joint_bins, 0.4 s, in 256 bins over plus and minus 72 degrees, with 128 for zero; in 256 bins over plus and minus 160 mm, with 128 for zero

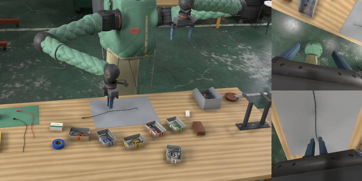R joints 92 63 -93 100 90 -88 -57, 779 -439 44, 0 0 -100, 100 7 0, 14. L joints 114 35 -86 111 115 -99 79, 630 45 344, 0 0 -100, 0 -100 0, 110. Torso joints 568. Camera 2277 -999 1123, -77 37 -52, 38 92 8

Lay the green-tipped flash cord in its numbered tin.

124 128 128 128 126 131 128 33 128 128 128 128 128 128 128 255 128
